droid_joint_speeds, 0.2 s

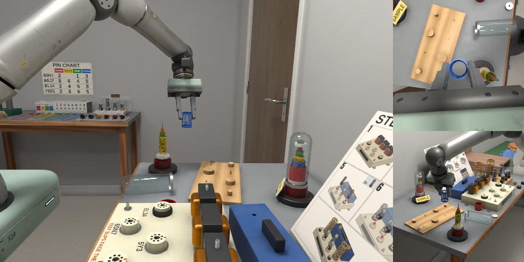R joints -39 41 18 72 -32 89 -40, 466 369 997, 9 -46 -89, -98 -19 0, 33. Torso joints 482. Camera 458 -465 1125, 5 98 -21, 100 -4 2

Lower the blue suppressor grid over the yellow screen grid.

[-0.19, -0.29, 0.02, 0.21, 0.33, 0.25, 0.67, 0.73, 0.000]
